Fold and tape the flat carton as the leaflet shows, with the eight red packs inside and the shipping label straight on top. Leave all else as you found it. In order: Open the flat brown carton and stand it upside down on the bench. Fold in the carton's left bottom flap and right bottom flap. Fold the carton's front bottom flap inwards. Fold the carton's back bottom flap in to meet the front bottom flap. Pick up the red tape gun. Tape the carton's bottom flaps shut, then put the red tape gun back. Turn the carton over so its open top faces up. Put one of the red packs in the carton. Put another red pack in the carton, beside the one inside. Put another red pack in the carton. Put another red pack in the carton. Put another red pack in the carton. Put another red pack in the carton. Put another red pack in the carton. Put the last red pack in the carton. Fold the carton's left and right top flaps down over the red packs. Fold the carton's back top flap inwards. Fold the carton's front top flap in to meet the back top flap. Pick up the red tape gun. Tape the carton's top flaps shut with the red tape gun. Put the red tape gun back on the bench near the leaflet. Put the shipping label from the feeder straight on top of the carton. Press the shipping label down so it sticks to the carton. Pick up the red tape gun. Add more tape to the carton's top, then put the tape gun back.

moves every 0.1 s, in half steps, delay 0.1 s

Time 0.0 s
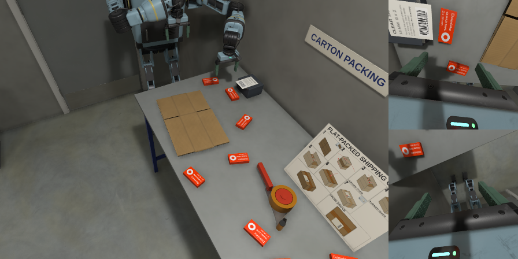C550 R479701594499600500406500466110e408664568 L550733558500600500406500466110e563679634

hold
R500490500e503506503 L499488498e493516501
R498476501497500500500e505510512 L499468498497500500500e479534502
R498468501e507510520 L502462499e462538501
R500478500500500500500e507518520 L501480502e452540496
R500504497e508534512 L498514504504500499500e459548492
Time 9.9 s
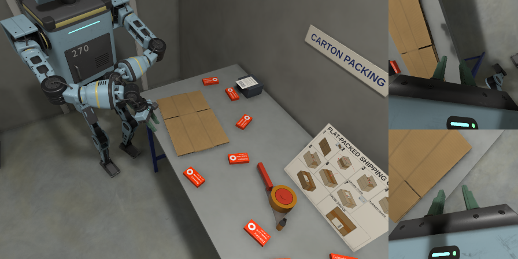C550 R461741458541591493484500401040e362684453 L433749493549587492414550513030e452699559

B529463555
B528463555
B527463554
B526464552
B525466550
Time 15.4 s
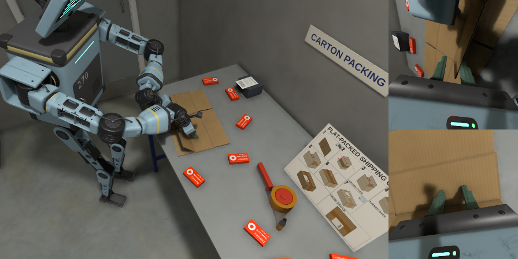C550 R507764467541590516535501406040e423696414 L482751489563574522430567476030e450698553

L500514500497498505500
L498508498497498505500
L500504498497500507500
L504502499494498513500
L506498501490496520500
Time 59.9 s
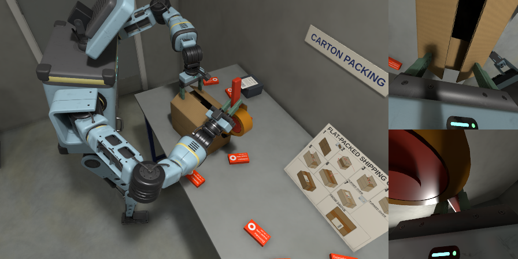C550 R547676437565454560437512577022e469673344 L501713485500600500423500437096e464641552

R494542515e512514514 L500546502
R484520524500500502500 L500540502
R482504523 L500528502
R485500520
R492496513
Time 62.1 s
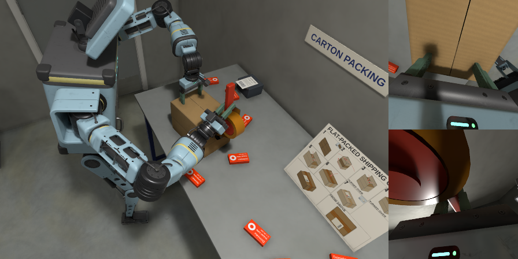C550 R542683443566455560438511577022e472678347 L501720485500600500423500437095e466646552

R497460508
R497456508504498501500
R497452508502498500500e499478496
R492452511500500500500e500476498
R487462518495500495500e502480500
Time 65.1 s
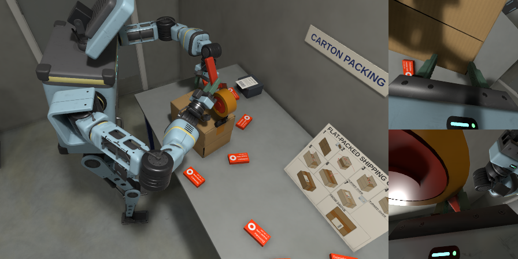C550 R527670463555460574446550568022e476669351 L514718495485598488427498568070e468668556

L500522498
hold
hold
hold
R494510513499498504500
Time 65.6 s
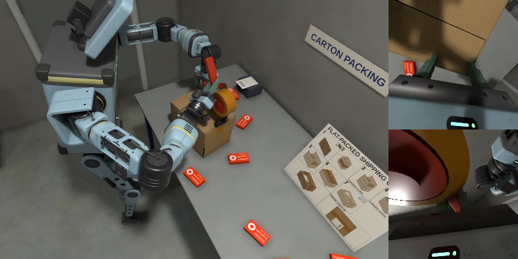C550 R527670463555460574446550568022e476669351 L514719495487598487427499568069e467668557

R479512527496498499500
R466516545491500494500
R459520556487500492500e526498539
R451524567483500489500e533494548
R444528572480500487500e535496558 Le503498494
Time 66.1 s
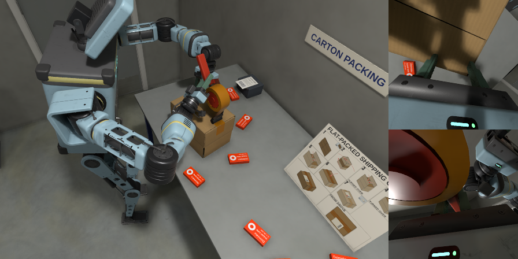C550 R517673475551464578451562561022e481668359 L514719495487598487427500568069e468668557

R439534579478500484500e536498569
R436538583478500484500e536498581
R433542587476500484500e536500591
R434542585478500484500e531502596
R434542583480500485500e526506601
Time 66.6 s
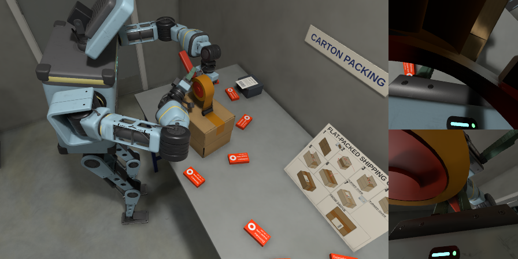C550 R500682495546474585464582545022e489666376 L514719495487598487427499568069e468667557

R436540583482500487500e519508606
R434542583482498487500e513510609
R434538583484498487500e505514610
R439538579485500490500e497516607
R444534574487500490500e490516602
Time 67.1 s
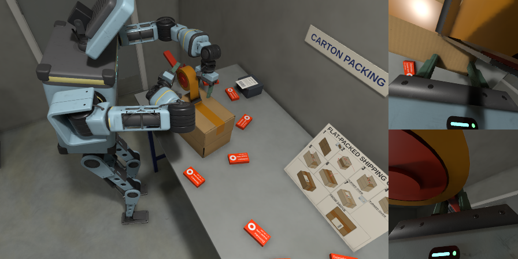C550 R482693517542484590478594527022e493667404 L514719495487598487427499568069e468667557

R446532568489500492500e485516591
R451528563489500492500
R457520554495500495500
R464512545496500497500
R469512540
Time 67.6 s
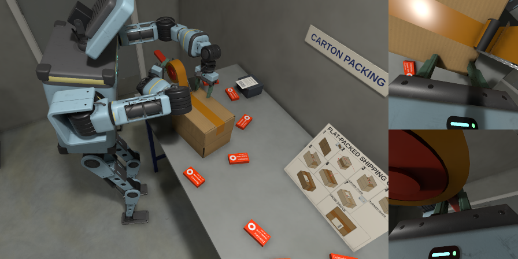C550 R468700534541491591488598515022e489669428 L514719495487598487427499568069e468667557

R477514533
R490520515498500498500
R502524498
R512518488
R517508484
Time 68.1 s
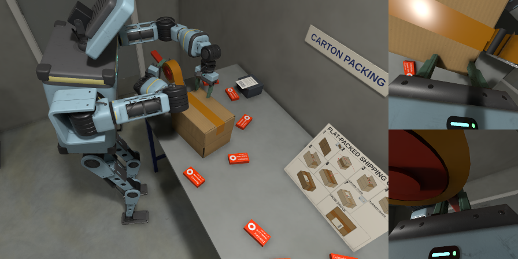C550 R465705539541491591488598515022e486675435 L514719495487598487427499568069e468667557

R515502484
R514502486
R512502490
hold
hold
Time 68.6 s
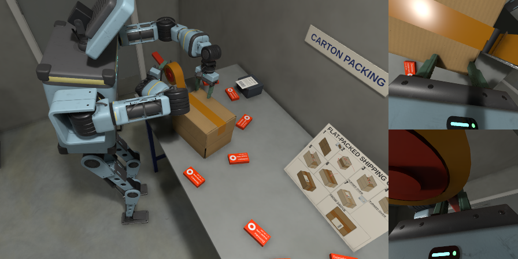C550 R466705537540490591486598516022e487675433 L515719494487598486427500568070e468667557

R509512495
R509524497
R507534497
R507538497
R507536495
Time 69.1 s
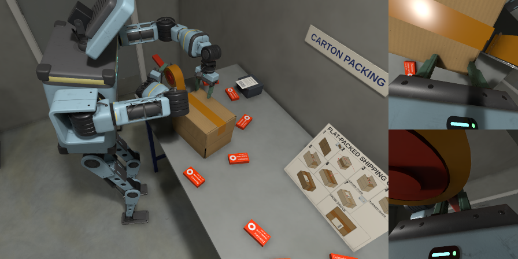C550 R466710537540490591487598516022e487678434 L515719494487598486427500568070e468667557

R507530495
R507518495
R507508497
hold
hold
R504484501500502500500 L502502511
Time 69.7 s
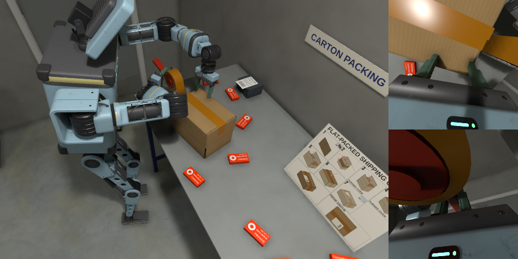C550 R466715537540491591487598516022e486682434 L515719494487598486427500568070e468667557

R499462506505502505500 L511482518
R495424503513500510500e504470499 L526446528
R494394497518500513500e508458487 L530418537502492500500
R503376482518500513500e515448472 L499434559500466500500
R513372468516500513500e519444455 L460468583500438500500
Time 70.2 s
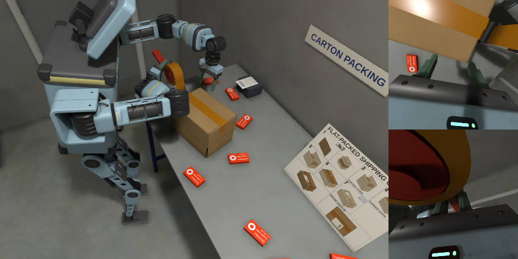C550 R466701537542486590479595525022e487677433 L520709500486598487425498567070e468662556

R536394443515498510500e525448421 L432500598500420500500
R556422418511500508500e524456390 L417512598498412498500
R575448399511504508500e519470371 L412522595498408500500
R586462392510508512500e509478368 L410524593498408500500
R597474400509518522500e499488382 L412524593498410500500
